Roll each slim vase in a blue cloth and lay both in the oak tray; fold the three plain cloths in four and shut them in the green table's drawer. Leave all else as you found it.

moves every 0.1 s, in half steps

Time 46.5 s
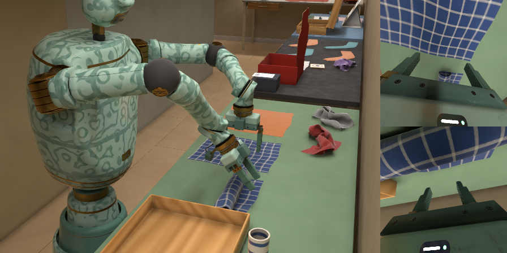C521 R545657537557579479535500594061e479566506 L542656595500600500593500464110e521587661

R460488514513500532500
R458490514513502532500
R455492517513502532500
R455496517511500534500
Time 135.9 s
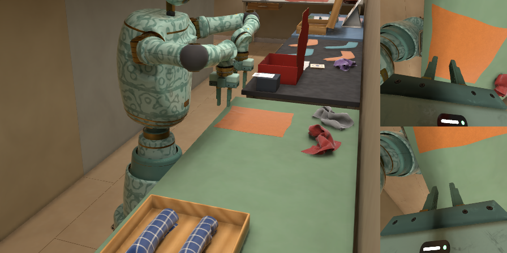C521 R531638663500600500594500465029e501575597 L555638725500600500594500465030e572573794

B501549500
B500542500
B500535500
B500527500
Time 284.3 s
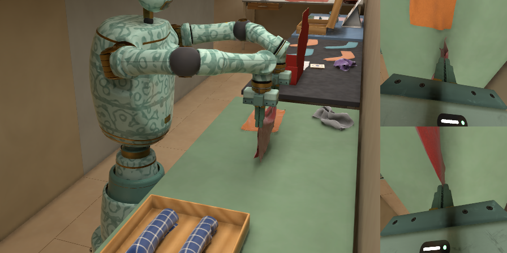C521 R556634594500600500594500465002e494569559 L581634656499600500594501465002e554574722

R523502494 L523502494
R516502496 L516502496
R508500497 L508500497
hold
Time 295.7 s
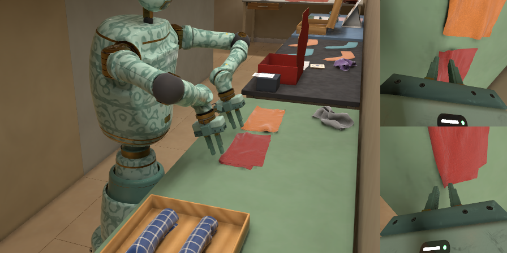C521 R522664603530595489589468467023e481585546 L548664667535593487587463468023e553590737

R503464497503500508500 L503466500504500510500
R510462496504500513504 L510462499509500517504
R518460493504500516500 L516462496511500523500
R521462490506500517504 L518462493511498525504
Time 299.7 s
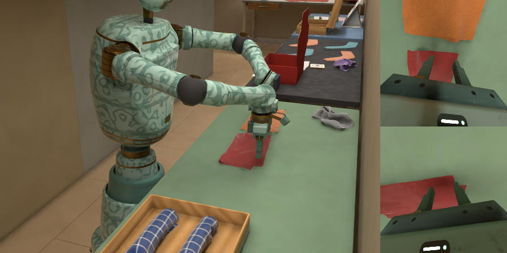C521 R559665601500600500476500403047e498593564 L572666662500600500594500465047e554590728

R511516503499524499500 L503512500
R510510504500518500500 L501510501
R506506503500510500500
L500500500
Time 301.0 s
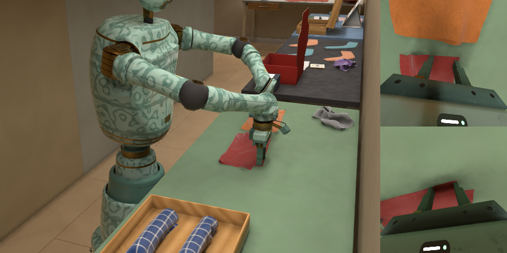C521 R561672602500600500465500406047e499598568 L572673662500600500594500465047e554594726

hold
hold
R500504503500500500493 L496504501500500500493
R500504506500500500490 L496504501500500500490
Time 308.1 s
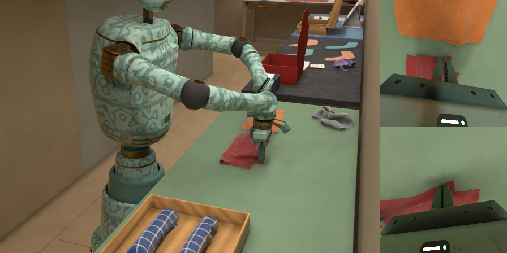C521 R562672605500600500465500406002e501598570 L570673662500600499594500465007e554594728

R493488501 L493492504
R492480503 L492486503501500499495
R486474506 L490482501
R483472506 L490480504500500500500
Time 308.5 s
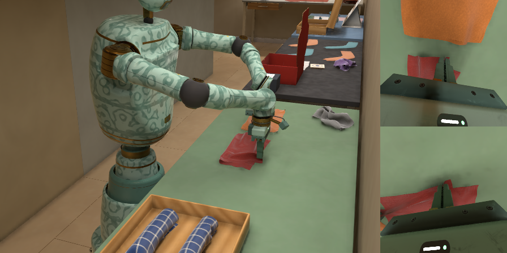C521 R560668605501600500465500406002e500596568 L569670663500600500594500465002e554593729

R483470506 L489480506
R480468509 L486480506
R476466510 L484478507
R470464513 L482476507
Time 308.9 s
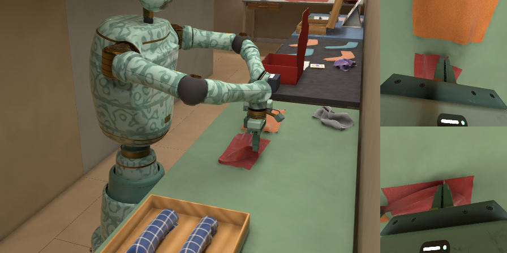C521 R556662607501600500465500406002e498592565 L566666664500600500594500465002e554590731

R466462514 L477476509
R460462514 L476476510
R459464516 L473478510
R458468517501500501500 L472480511
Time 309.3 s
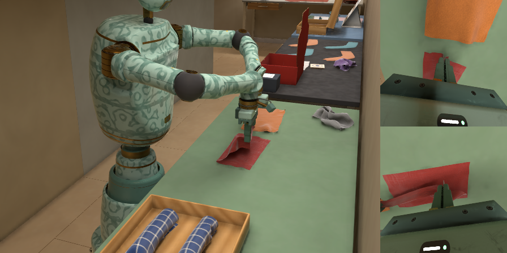C521 R548654610501600500465500406002e496588560 L561661665500600499594500465002e554586734

R455474517 L470482513
R449476520 L468482513
R448476521 L465484513e499480510
R445478521 L463486514
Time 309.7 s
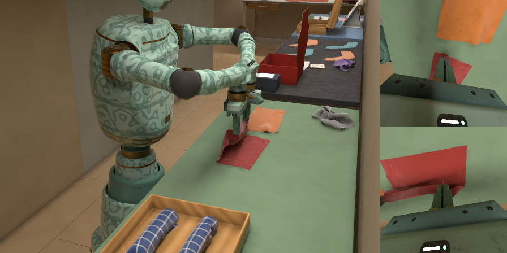C521 R537648614501600500465500406002e493585557 L554657668500600499594499465002e553583737

R445484521 L463490514
R445494521 L465496513
R446502520 L466502514
R446512520 L466508514
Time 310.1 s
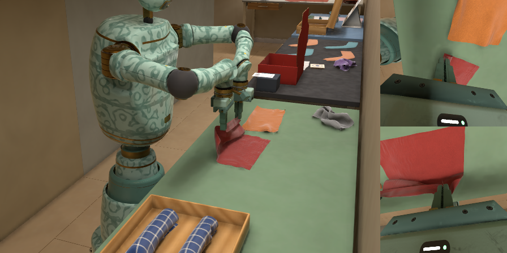C521 R526647618501600500465500406002e491585555 L547657671500600499594500465002e553581740

R448520521501500501500 L468512513
R449524520 L468516513
R452526520 L469518511
R455528517 L470516510
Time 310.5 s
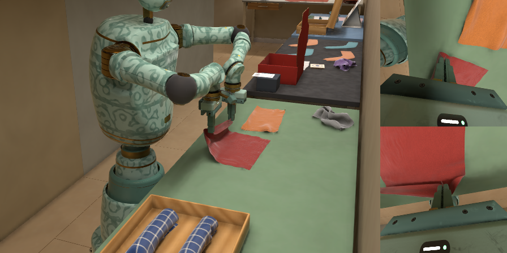C521 R515652622500600500465500406002e490589555 L540660673500600499594500465002e553583741

R459526516 L473516510
R463524514 L476516510
R466524514 L477516509
R468524513 L479516507
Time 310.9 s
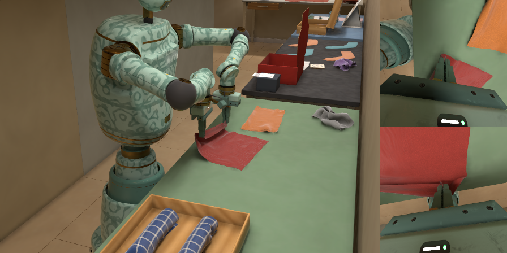C521 R507657625500600500465500406002e490594555 L535663675500600500594500465002e553586741

R469524511 L482516507
R473524510 L482514507
R475522509 L483514506
R476520510 L484514507
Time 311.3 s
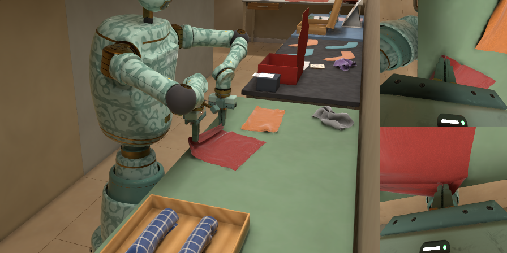C521 R502663627500600500465500406002e490598556 L531667676500600500594500465002e552588741

R477520509 L486512506
R479518507 L487510504
R480516506 L487508504
R484512504 L490506504
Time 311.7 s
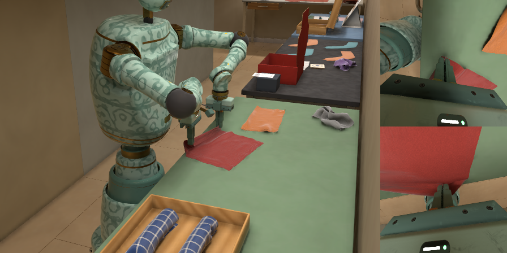C521 R497667629500600500465500406002e490601558 L528669677500600500594500465002e552590741

R487510504 L493506504
hold
L499500501
hold
hold
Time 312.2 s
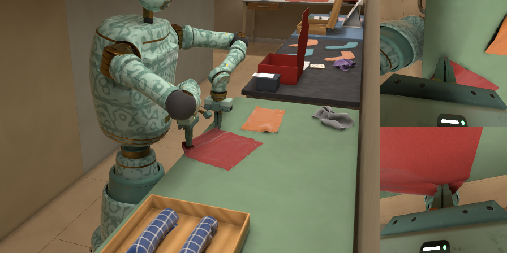C521 R496668629500600500465500406002e490603558 L527670678500600500594500465002e552591741

R499500501500500500530 L496498501500500500519
R499496501500500500535 L492496503500500500523
R500488500500498500500 L490488504
R500478500500496500505 L492478506500500500504
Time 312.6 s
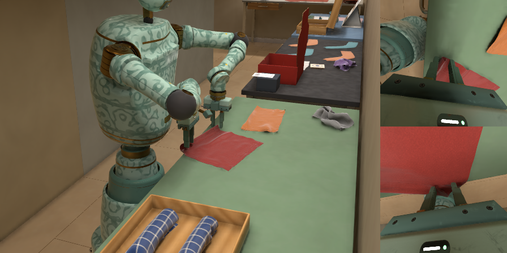C521 R496667629500600500465500406037e490602558 L526669678500600500594500465025e552590741

R500468500500492500500 L494468503
R500464500500490500500 L496464501500500500503
R501468499500490500500 L497468500
R500476497500488500503 L499476499
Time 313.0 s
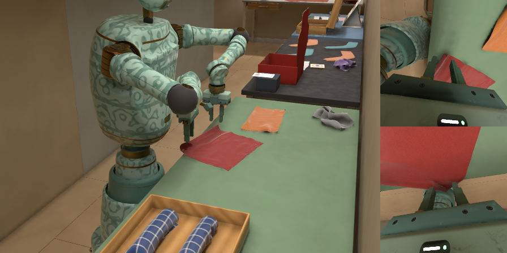C521 R496661629500600500471500404042e491597557 L525662679500600499594500465032e552586742

R504482490500482500500 L501482496501502501500
R508486483500476500500 L508484491500504500505
R514488477500472500500 L511486486500506500500
R515490473500468500500 L513486484500506500503
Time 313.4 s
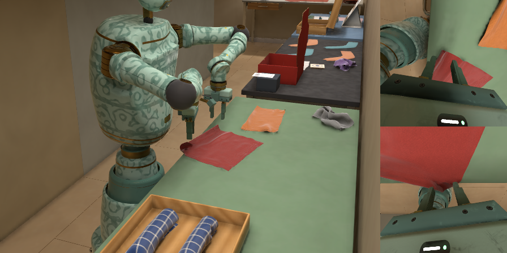C521 R498657626500600500488500401045e490593555 L527659677500600499593500463037e553583741

R518490467500464500500 L516488482500508500500
R520490466500462500504 L517490477501508499500
R520492466500462500500 L517492477501508499500
R520496466500462500500 L518494479500508500505
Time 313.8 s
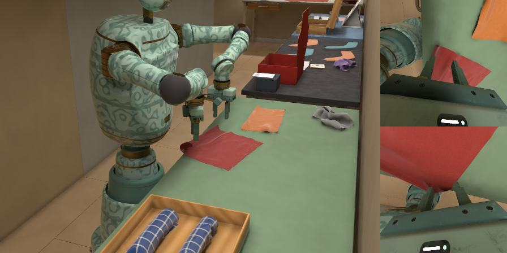C521 R502655619500600500515500401049e485587550 L530657672500600500590500457040e553581737

R518498470499462499500 L518496479500508500500
R517498474499464499500 L517498480500506500500
R517498474500464500500 L518498479500506500500
R517500477500464500503 L520500477499506499504
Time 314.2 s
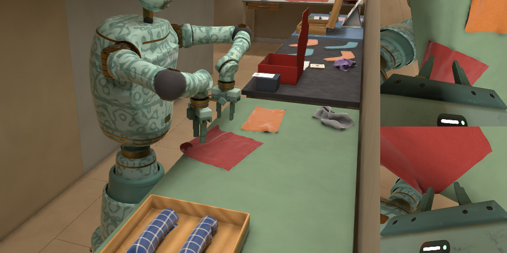C521 R506655613500600500542500409049e482583547 L535656668500600500588501453045e554581734

R518500476500462500500 L521502476499506499500
R518500476500462500500 L523502474500506500500
R517500477499462499500 L523500474500506500500
R517502477499464499503 L523500474500506500505
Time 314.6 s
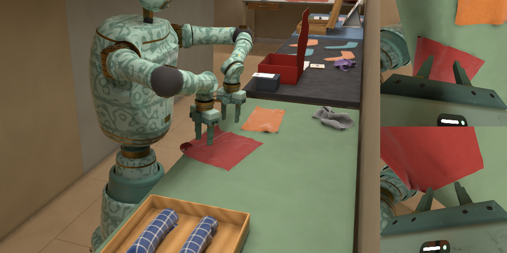C521 R510655608500600500565500424052e480580545 L540657663500600500586500449049e554582730

R517502480500466500500 L520500477500506500500
R514500483500470500500 L517500480499504499500
R511500486500474500500 L516500482499504499500
R508500489500480500500 L511500486
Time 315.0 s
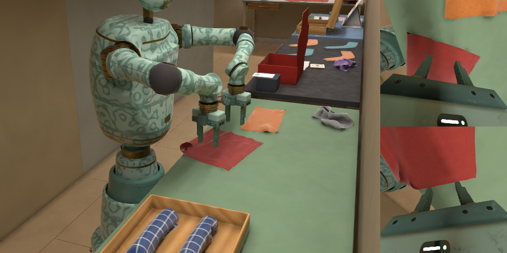C521 R513656604500600500581500441055e479578545 L544657658500600500584500446054e555583726

L507500493
L501500499500500500503
R500498500
hold
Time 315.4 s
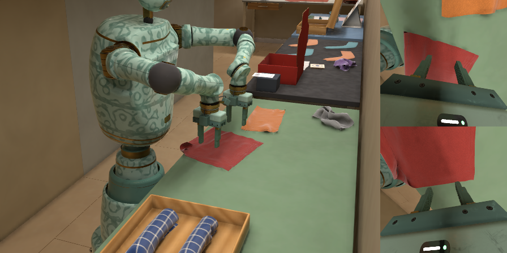C521 R514656603500600500583500445055e479577545 L545657657500600500584500445057e555583726

hold
hold
R489510506 L497508506500502500500
R480520511500502500500 L494518511500504500500
R472528514500504500500 L493528516500506500500
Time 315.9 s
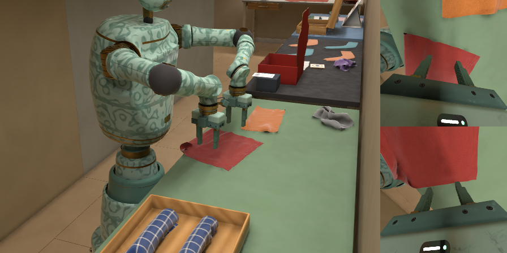C521 R512658604500600500583500444055e479579545 L544659658500600500583500444057e555584726

R469532517500506500500 L492532517500506500500
R468534518501506499500 L490534518500506500500
R468534518501506499500 L493532518499506499500
R470530516500504500500 L493528516
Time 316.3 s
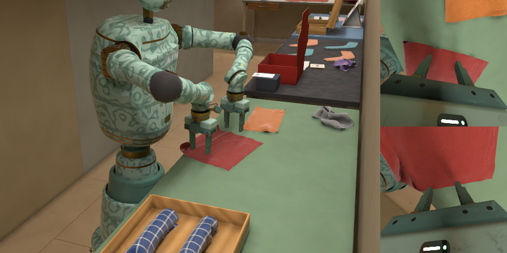C521 R505665608500600500580500441055e479585545 L543666662500600500580500440057e554589729

R477522511500504500500 L494520511500504500500
R489510506 L496510507
hold
hold
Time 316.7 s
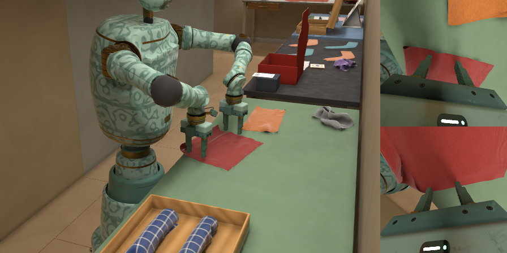C521 R503668609500600500579500439055e480587546 L542669664500600500579500439057e554591731

L500500500
R499500501
R499504501 L500504500
R499510501 L500510500
R500514500 L499514501
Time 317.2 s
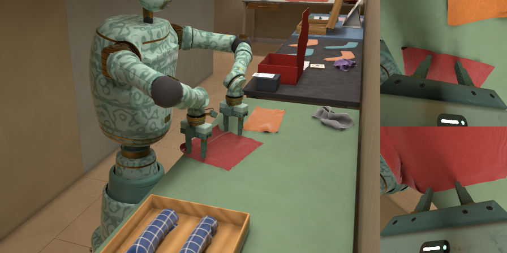C521 R502669609500600500579500439055e480588546 L542670664500600500579500439057e554592730

R500516500 L499516501
R499514499 L500514500
R499512501 L500512500
R500506500 L500506500500498500497
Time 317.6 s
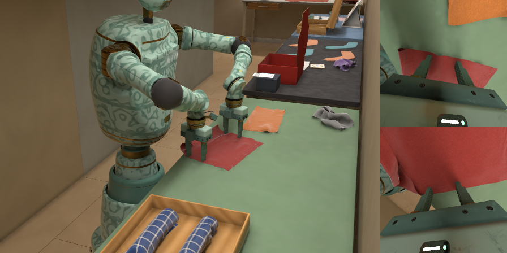C521 R502672609500600500579500439055e480590546 L542673664500600500579500439055e553594730

hold
L500506500499500501500
hold
L500506500500500500500
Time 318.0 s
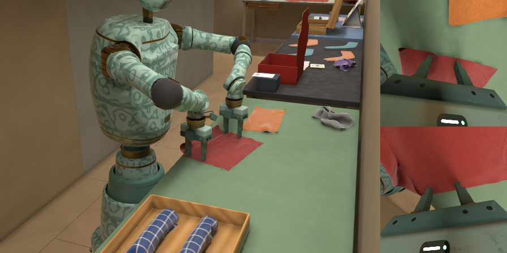C521 R503672609500600500579500439055e480590546 L542673664500600500580500439054e553594730

hold
hold
R500504500501500501493 L500506500500500500494
R500506500
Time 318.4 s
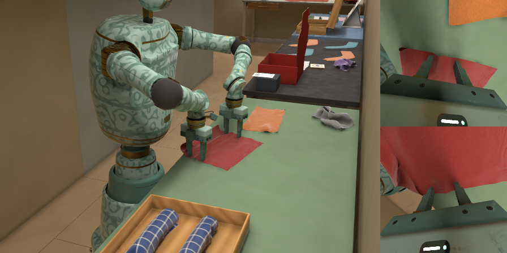C521 R503672609500600500579500439048e480590546 L542673664500600500580500440049e553594730

hold
hold
R497506500501500501493 L499506501500500500492
hold
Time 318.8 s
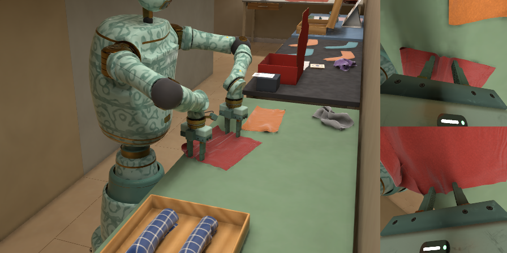C521 R503672609500600500579500439042e480590546 L542673664500600500580500439041e553594730

hold
hold
R499506501500500503492 L501506501500500500493
hold
hold
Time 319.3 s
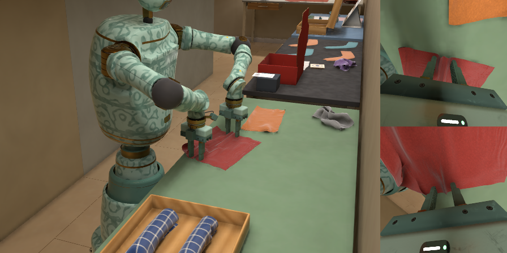C521 R503672609500600500579500439034e481590546 L542673664500600500580500439034e553594730

hold
R499506499501498501493 L501506501500500500493
hold
hold
hold
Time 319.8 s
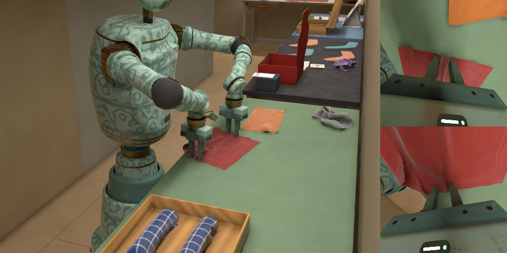C521 R503672609500600500580500440027e480590546 L542673664500600500580500439027e553594730

R499506501501502501493 L500506503500500500492
hold
hold
hold
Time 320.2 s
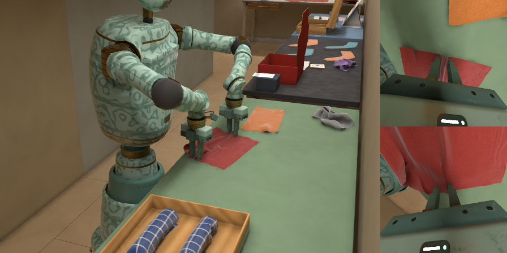C521 R503672609500600500579500439021e480590546 L542673664500600500580500439020e553594730

R497506500500500500492 L500506500500500500493
hold
hold
hold
R500506500501500501495 L501506501500500500495
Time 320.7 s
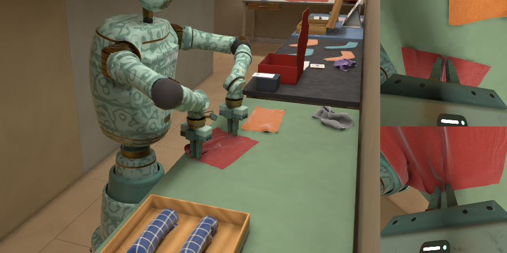C521 R503672609500600500579500439013e480590546 L542673664500600500580500439013e553594730

hold
hold
hold
R499506499500500500495 L500506500500500500495
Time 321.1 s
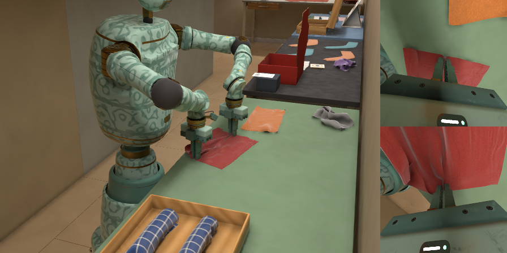C521 R503672609500600500579500439002e480590546 L542673664500600500580500439003e553594730

hold
hold
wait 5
R500492500 L501492501
R503478500 L501478501
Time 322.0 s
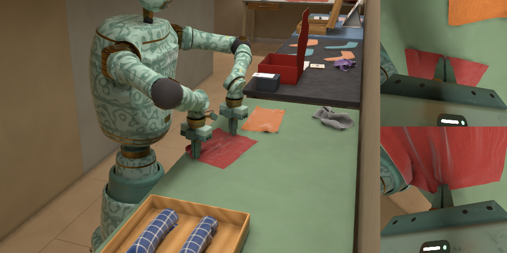C521 R503671609500600500579500439002e480590546 L542672664500600500580500439003e553594731

R506464500 L503464500
R504458499 L503458500
R506454497 L506454500
R507454499 L507454499
